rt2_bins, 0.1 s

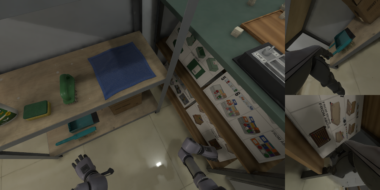R 97 -455 176, -63 -21 -75, -5 -95 31, 6, tips 15 32 124, 22 61 125, 5 44 66, -12 41 59, -27 38 53. L 277 281 303, -1 34 -94, -92 -37 -12, 96, tips 15 12 123, 26 -105 124, 5 -106 125, -16 -106 122, -40 -102 103. Base. Head -17 64. Camera 220 -18 1125, 43 -13 -90, -29 -96 0

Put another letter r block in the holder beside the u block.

0 134 137 137 128 128 132 255 128 128 128 128 128 128 128 128 128 128 128 128 128 129 127 128 128 128 128 128 128 0 128 128 128 128 128 128 128 128 128 128 128 128 128 128 128 128 128 128 128 128
